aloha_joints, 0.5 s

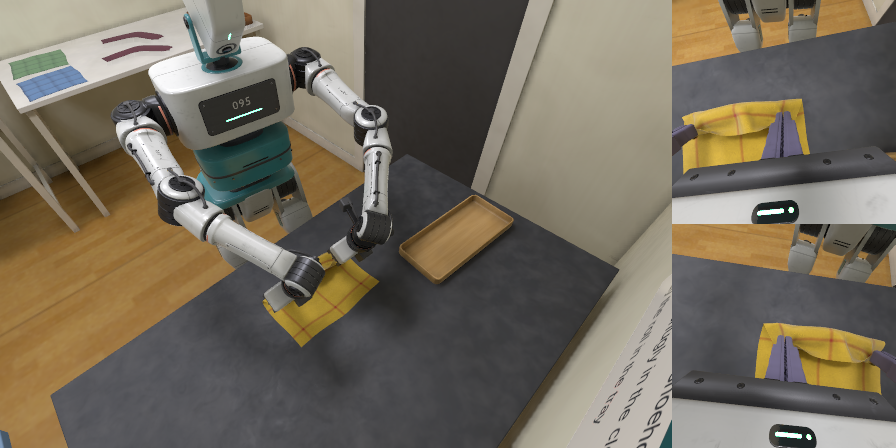R joints 87 2 -111 34 -62 103 -157, 491 -117 47, -50 -6 -86, -14 99 1, 2. L joints 82 5 -96 44 111 -101 47, 470 62 47, -50 -6 -86, -12 99 0, 2. Torso joints 342. Base. Camera 987 -241 836, -58 34 -74, 55 83 -5
[1.438, 0.092, -1.674, 0.770, 1.943, -1.765, 0.815, 0.01, 1.513, 0.037, -1.942, 0.598, -1.080, 1.801, -2.746, 0.01, 0.342, 0.000, 0.000, 0.000]

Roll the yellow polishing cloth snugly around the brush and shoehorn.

[1.439, 0.091, -1.677, 0.770, 1.938, -1.762, 0.816, 0.19, 1.511, 0.034, -1.943, 0.590, -1.083, 1.800, -2.744, 0.19, 0.342, 0.000, 0.000, 0.000]
